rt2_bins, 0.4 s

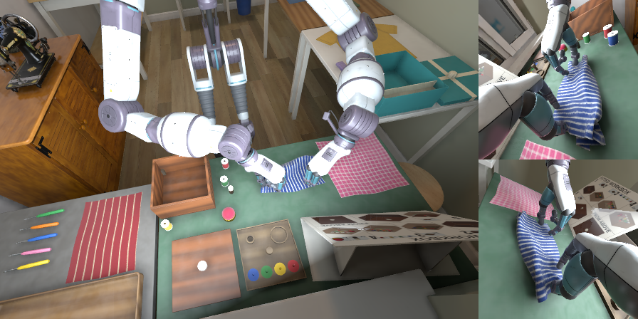R 584 99 20, 1 0 -100, 60 80 1, 16, tips 21 32 152, 23 84 154, 9 54 91. L 590 268 20, 1 0 -100, -56 83 0, 18, tips 21 -32 152, 22 -86 154, 8 -54 91. Base. Camera 939 -33 745, -56 5 -83, 18 98 -7

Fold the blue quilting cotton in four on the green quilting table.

0 128 131 128 128 128 128 255 129 139 125 129 117 125 128 128 125 128 124 128 128 128 128 255 129 117 125 129 138 125 128 128 125 128 128 128
